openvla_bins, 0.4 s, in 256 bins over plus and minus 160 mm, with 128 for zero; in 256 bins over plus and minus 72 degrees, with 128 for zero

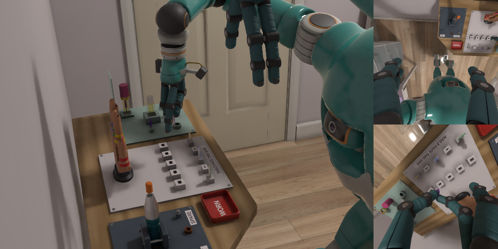R -27 -31 1218, 2 87 48, -37 46 -81, 27, tips 0 -3 143, 12 74 147, -12 7 144. L 91 -103 741, 5 87 49, -25 -46 85, 126, tips 0 75 145, 12 -74 147, -12 -74 147. Base. Camera 1484, -5 -87 -49

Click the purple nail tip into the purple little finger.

72 91 93 127 124 131 25 128 128 128 128 128 128 128 128 128 128 128 128 128 128 128 255 128 128 128 128 128 128 128 128 128 128 128 128
